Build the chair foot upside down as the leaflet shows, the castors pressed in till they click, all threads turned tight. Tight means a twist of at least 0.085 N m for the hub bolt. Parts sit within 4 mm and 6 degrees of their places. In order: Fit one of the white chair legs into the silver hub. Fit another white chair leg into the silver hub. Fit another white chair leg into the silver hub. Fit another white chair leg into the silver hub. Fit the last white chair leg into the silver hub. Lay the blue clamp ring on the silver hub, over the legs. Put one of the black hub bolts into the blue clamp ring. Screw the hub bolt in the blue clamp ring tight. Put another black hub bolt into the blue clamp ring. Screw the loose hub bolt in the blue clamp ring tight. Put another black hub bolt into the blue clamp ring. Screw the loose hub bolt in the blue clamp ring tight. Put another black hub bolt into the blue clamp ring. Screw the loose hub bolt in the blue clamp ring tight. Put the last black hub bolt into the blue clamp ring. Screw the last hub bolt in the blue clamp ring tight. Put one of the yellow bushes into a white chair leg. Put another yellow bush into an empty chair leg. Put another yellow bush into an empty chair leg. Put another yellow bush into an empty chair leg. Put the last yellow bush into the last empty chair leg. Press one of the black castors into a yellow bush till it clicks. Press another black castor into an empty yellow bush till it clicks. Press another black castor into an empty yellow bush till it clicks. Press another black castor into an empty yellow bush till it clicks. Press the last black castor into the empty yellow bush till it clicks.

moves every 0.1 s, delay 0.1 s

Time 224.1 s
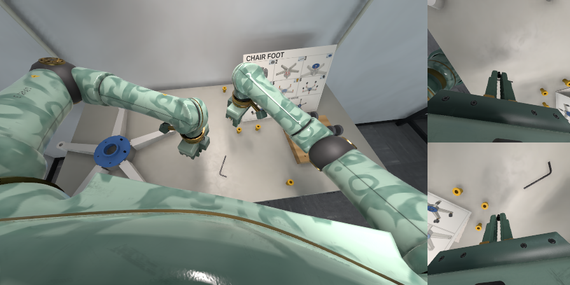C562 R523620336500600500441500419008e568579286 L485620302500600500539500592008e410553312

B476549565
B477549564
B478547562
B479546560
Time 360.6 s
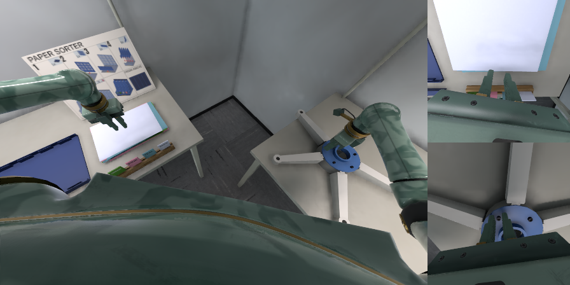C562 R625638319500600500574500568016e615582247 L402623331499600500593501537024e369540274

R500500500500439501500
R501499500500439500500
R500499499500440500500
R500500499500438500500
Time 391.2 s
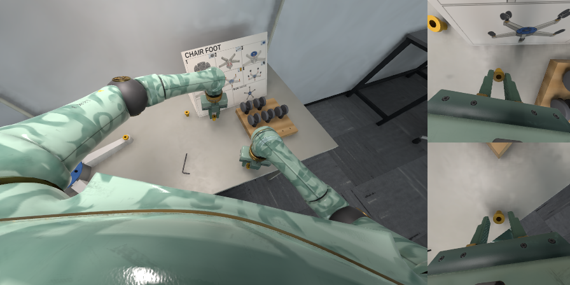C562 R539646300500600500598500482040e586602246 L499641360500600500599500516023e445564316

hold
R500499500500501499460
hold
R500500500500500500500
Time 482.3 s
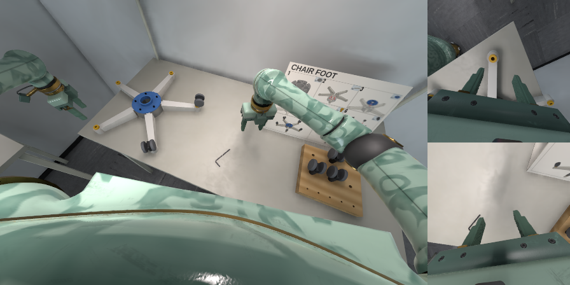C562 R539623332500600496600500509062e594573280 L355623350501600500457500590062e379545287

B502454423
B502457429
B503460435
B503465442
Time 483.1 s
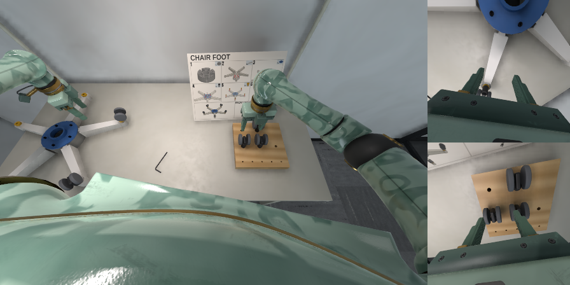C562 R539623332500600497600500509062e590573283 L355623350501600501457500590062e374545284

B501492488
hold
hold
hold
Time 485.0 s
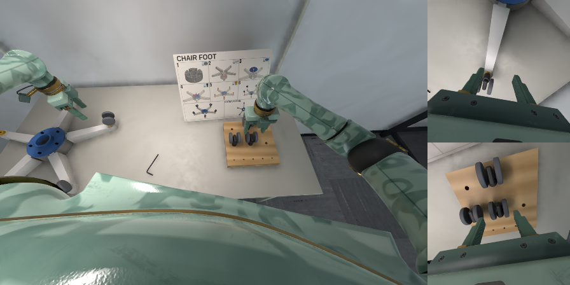C562 R542625330500600497600500508062e593574281 L355623350501600501457500590062e375545283

hold
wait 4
R501509496500501500500
R501518492501502500500
R501524493
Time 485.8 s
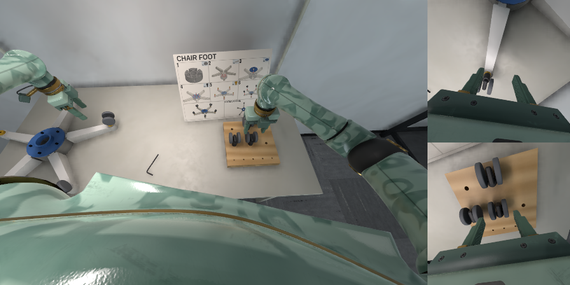C562 R542626330500600497600500507062e593575280 L355623350501600501457500590062e375545283

R500523497
R499522499
R500519499
R501511499
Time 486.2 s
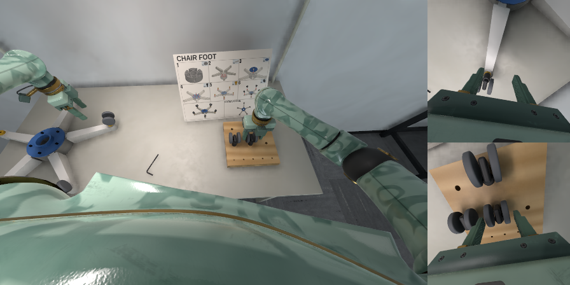C562 R542637328500600497600500506062e591580276 L355623350501600501457500590062e375545283

hold
R500500500
R500500500500500500460
R500500500500500500460
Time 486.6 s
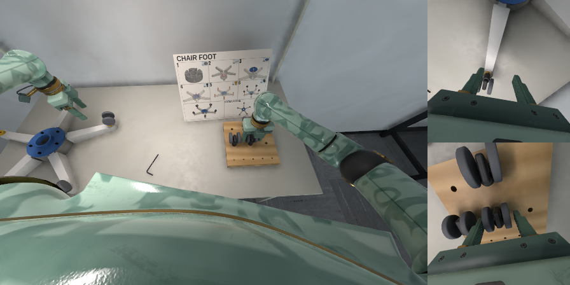C562 R543639328500600497600500506061e591581276 L355623350501600501457500590062e375545283

R500500499500500500460
R500500499500500500490
R500500499500500500490
R500499499500500500490
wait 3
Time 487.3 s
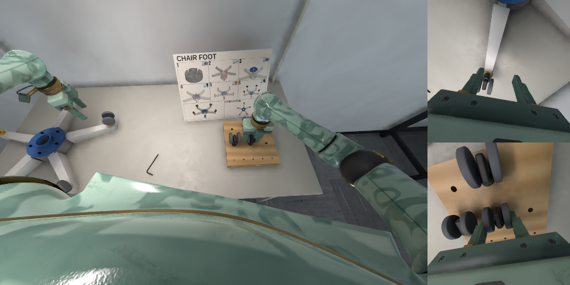C562 R542639328500600498600500506046e591581276 L355623350501600501457500590062e375545283

hold
R500488500 L513500498500497500500
R501477499 L527500496500494500500
R507472494 L543499493499492500500
R515474487 L554500491499489500500
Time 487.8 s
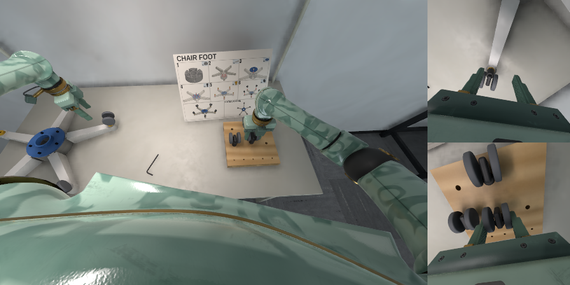C562 R543632327500600498600500506046e594578277 L365623349500600500451500587062e373544281

R525482480 L561500491499488500500
R532491474e532496477 L562500490499487499500
R540498467e536498467 L564500490499487499500
R544501463e539496460 L564500491499487499500
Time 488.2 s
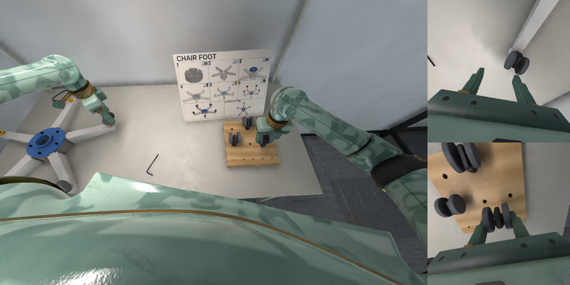C562 R556627317500600498600500506046e608575268 L391623345500600500435500576062e372543280

R545504463 L565500491499487499500
R542505466 L564500491499487500500
R532504474 L562501491499487500500
R522503482 L563501491499487499500e519506525
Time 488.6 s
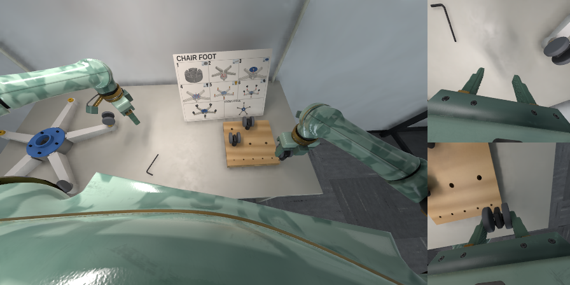C562 R573629304500600498600500506046e621572252 L418624342500600499422500563062e377546287

R511501491 L563501491499487499500e522508526
L563500491499487500500e526511527
L563501490499487500500e531511529
L563500491499487500500
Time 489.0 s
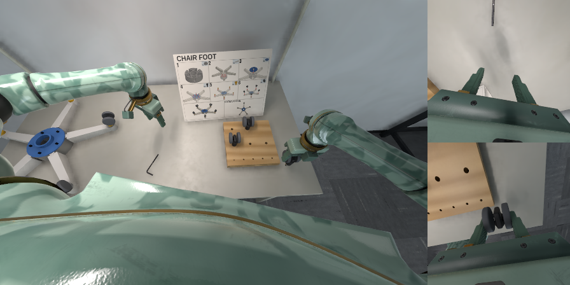C562 R576629302501600498600500506046e623571249 L441624339500600499413501549062e384549296

L562500491499487500500
L563501490499487500500
L563500491500487500500
L563500491500487500500
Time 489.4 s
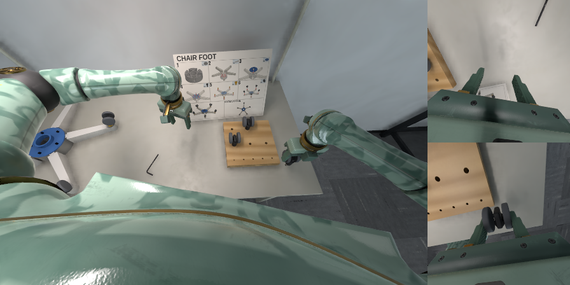C562 R576629302501600498600500506046e623571249 L467625336500600498405501532062e400553308

L563500491500487500500
L562500491500488500500
L562500491500488499500
L562500491499487499500
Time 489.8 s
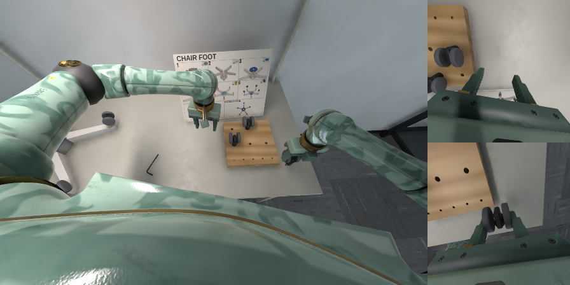C562 R576629302501600498600500506046e623571249 L494625333500600497401500514062e423555317

L560500491499487500500
L555500492500489500500
L542500494500492500500
L527500496500494499500
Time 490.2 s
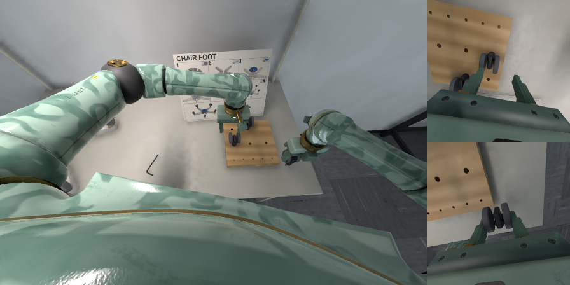C562 R576629302501600498600500506046e623571249 L519625330499600496400499496062e450556319

L514499498
hold
hold
L499500500
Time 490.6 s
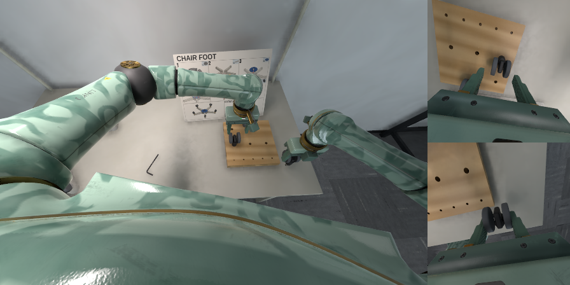C562 R576629302501600498600500506046e623571249 L523625329500600496400500493062e454556318

hold
hold
hold
L499500500
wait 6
L498509496501499501500
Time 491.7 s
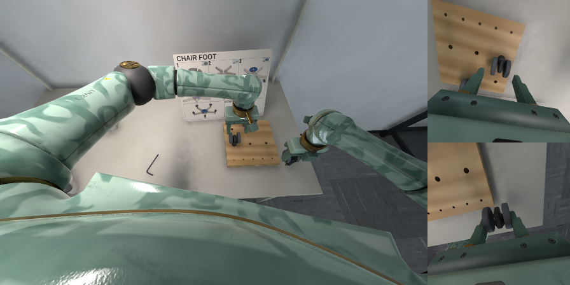C562 R576629302501600498600500506046e623571249 L523625329501600496400500493062e453556318

L497519492
L498524492501499501500
L499525496
L500523499
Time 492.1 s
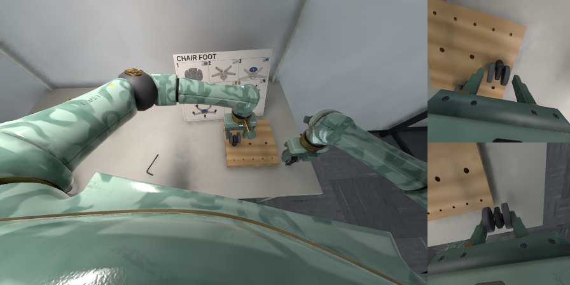C562 R576629302501600498600500506046e623571249 L522635327499600497400499492062e454561316

L500520499
L499511500
L499504500
hold
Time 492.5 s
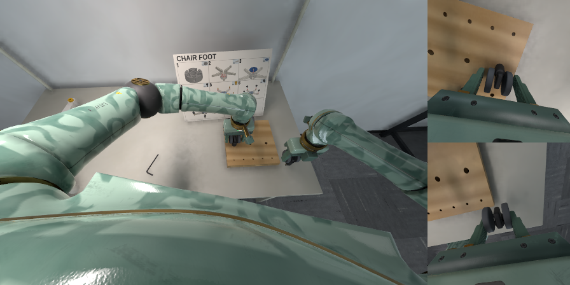C562 R576629302501600498600500506046e623571249 L522640327499600497400499492062e455564315

hold
L500499500500500500460
L500499500500500500460
L500499500500500500460
L500499499500500500490
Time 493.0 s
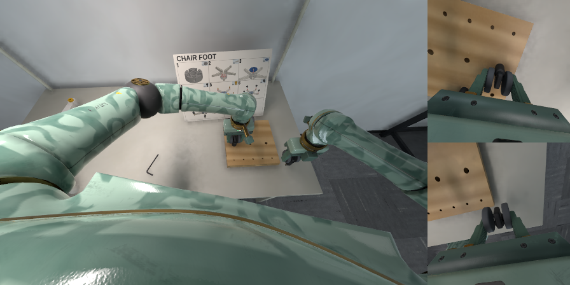C562 R576629302501600498600500506046e623571249 L522640327499600498400499492046e455564315

L500499499500500500490
L500499499500500500490
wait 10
R500490499 L500486499
R500478499 L500474499500502500500
R500468500 L499468498500510500500
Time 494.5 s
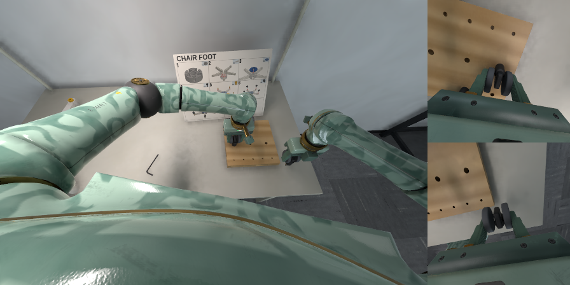C562 R576628301501600498600500506046e623570249 L522638327499600498400499492046e455563315

R500465500 L497471497499521500500
R500470500 L496479497499533499500
R500479500 L495487498500542499500
R500489499 L494494496500549499500
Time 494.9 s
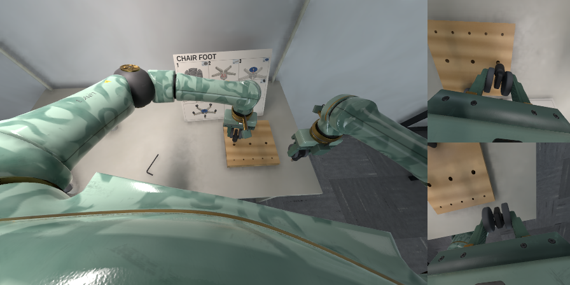C562 R576614302500600498600500506046e626562252 L521627326499600497404500528046e451558318

L494497496500552499500
L494498495500554499500
R499499500 L494498496500554499500
L494499495500555499500
